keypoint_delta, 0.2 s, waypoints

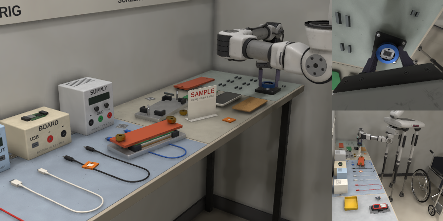R 427 491 1736, -1 100 0, 100 1 -10, 56. Base. Camera 524, 0 33 94, 100 1 0

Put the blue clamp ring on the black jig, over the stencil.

R500500500493500519506501482 B500500500
